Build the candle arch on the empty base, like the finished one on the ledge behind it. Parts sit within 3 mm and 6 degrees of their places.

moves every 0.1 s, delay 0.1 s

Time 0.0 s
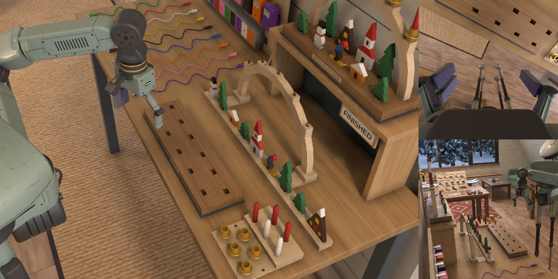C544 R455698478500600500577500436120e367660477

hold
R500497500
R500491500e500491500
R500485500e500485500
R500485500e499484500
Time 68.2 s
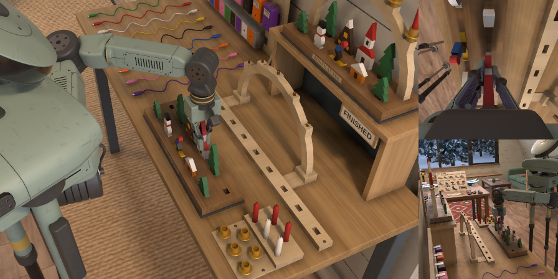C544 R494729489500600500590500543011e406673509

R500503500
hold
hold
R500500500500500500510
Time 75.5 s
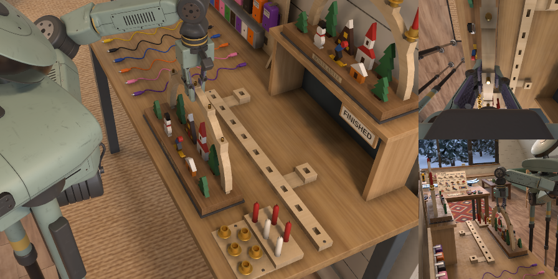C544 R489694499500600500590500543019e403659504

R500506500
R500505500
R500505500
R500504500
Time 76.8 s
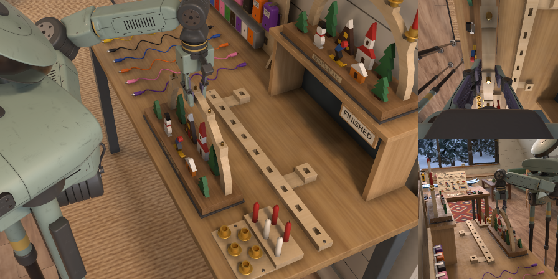C544 R489697499500600500590500543027e402661504

R506478486
R507474483
R504473480
R496477476
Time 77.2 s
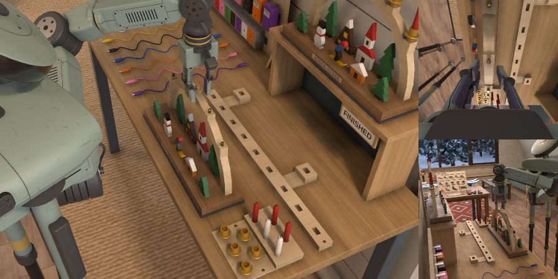C544 R492688493501600500590499543035e406656503

R488482475
R484486476
R487491483
R493496491
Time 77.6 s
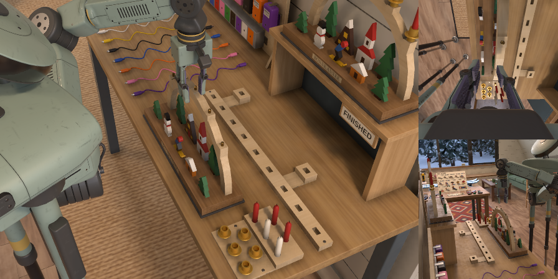C544 R487681483501600501590499543035e405652500

hold
hold
B499499500
B495495500
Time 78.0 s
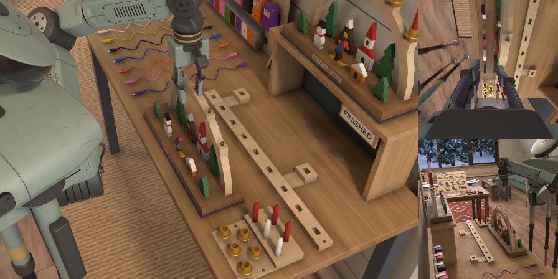C544 R486680482501600500590499543035e403651500

B488486500
B479476501
R500499498 B473469501
B470466501
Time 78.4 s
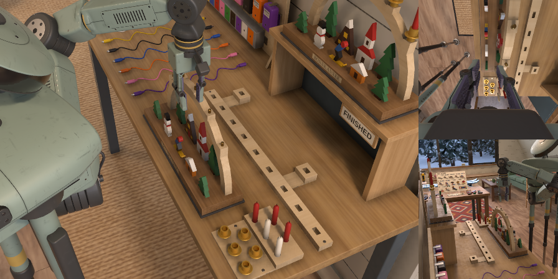C544 R487681474500600500590500543035e404651493

B471466501
B475471501
B483479500
B492490500
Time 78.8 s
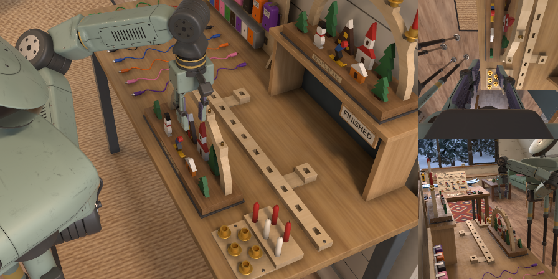C544 R489680457500600500590499543035e406651476

hold
hold
hold
hold
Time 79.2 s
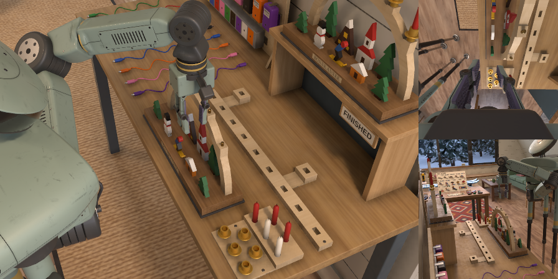C544 R489681456500600500590499543035e406651473

hold
hold
R503510495
R507521488
R511531483
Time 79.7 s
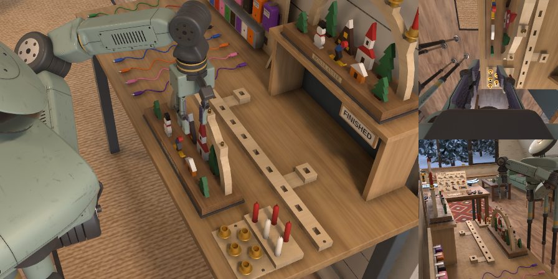C544 R490682455501600500590499543035e406652473

R513537479
R515543476
R516546474e522515512
R516547474e528523515
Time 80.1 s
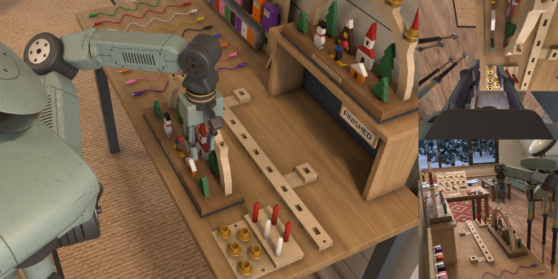C544 R495697447500600500590500543035e411654475

R517549473e530521513
R517549473
R516547474
R515543476
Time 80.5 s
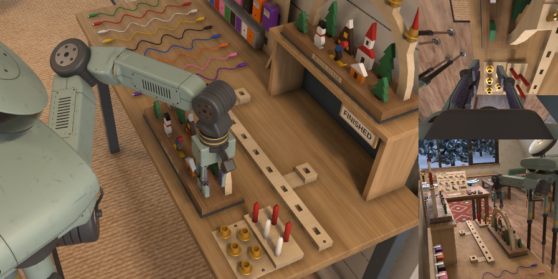C544 R502716436500600500590500543035e423661480

R514539478
R511532482
R508525486
R504514493
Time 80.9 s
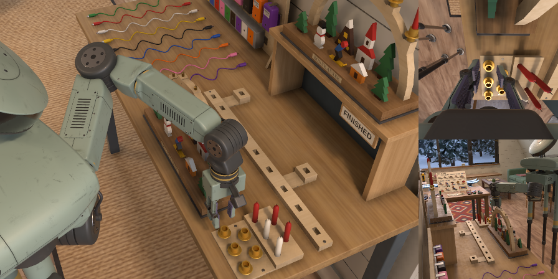C544 R507733427500600500590500543035e436665481

hold
R500500500
hold
R501501500500500500492
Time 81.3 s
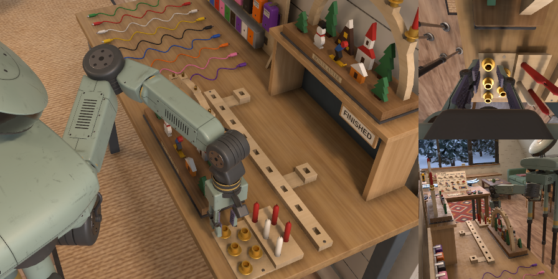C544 R508736425500600500590500544035e438666482

R501506500
R501511500
R500512500
R500509500500501500473
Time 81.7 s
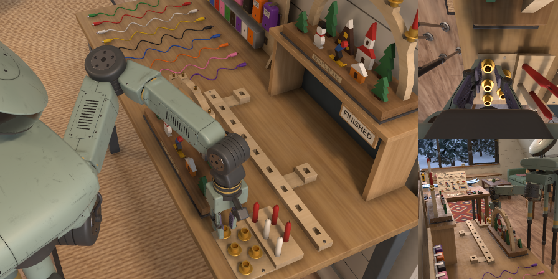C544 R509739425500600500590500544027e439667482

R500506500
hold
hold
hold
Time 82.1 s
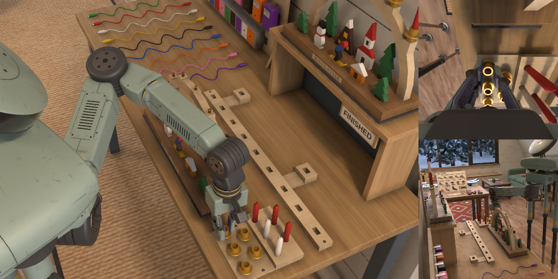C544 R509741425500600500590500543019e440668482

hold
R500500500
R500496500
R500490500
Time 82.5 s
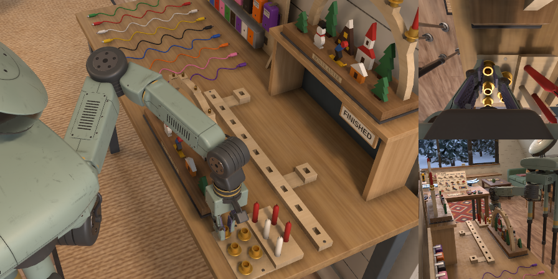C544 R509741425500600500590500543018e440668482

R500482500
R499476502
R495470511
R490465523
